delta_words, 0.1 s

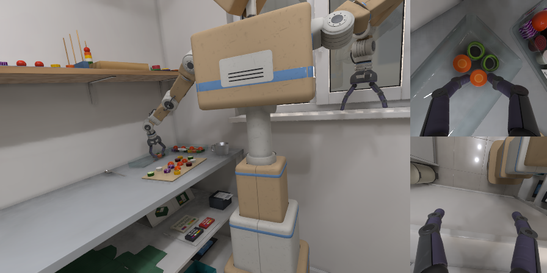R 661 119 932, 0 100 0, -88 0 48, 126, tips 0 -74 146, 0 74 147. L -360 356 1445, 7 93 36, 92 -20 32, 29, tips 0 23 146, 0 -22 146. Base. Camera 381, -2 18 98, 99 12 0

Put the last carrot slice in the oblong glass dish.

R right 0 L right 1 down 1 tipaway 0 close 15t500499500i500502500 B500500500
